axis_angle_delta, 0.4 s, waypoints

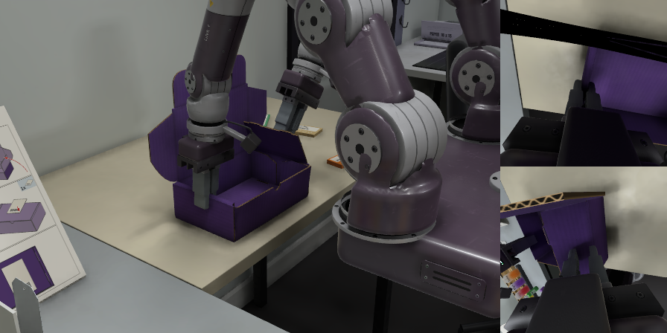R 429 -114 121, 10 49 -87, -1 -87 -49, 19. L 436 119 64, 6 4 -100, -2 -100 -4, 9. Base. Camera -216 809 543, 57 -72 -40, -79 -62 -1

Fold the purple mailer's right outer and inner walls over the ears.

right position: 0.0 -0.1 -0.4; rotation: 0.84 -0.16 -0.52 0.5; gripper: 2.0
left position: 0.0 0.0 -0.6; rotation: 0.94 0.17 0.28 0.4; gripper: 0.7
base: 0.0 0.0 0.0
